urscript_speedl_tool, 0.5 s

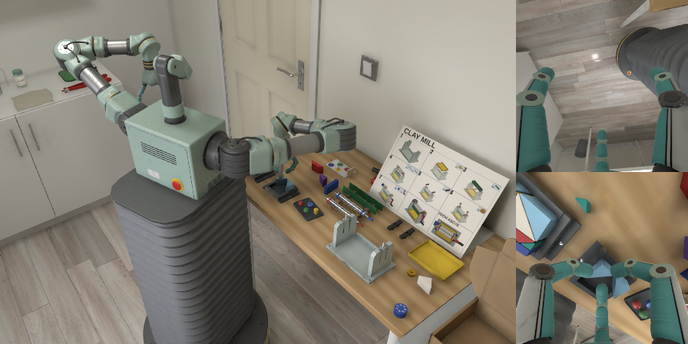R 53 1134 1478, -1 100 1, 77 1 -64, 28, tips 0 -22 132, 19 11 132, -19 11 132. L -435 883 1655, 0 100 0, 82 0 -57, 142, tips 0 82 147, 71 -41 147, -71 -41 147. Base. Camera 1187, -2 60 80, 100 4 0

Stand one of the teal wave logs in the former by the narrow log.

speedl(in_tool([0.084, -0.091, 0.003, 0.00, 0.01, 1.16]), a=5) # right
rq_move(202) # right
set_thumb([0.000, 0.000, 0.000]) # right
set_index([0.000, 0.000, 0.000]) # right
set_middle([0.000, 0.000, 0.000]) # right
speedl(in_tool([0.000, 0.000, 0.000, 0.00, 0.00, 0.00]), a=5) # left
rq_move(0) # left
set_thumb([0.000, 0.000, 0.000]) # left
set_index([0.000, 0.000, 0.000]) # left
set_middle([0.000, 0.000, 0.000]) # left
set_base([0.000, 0.000, 0.000])
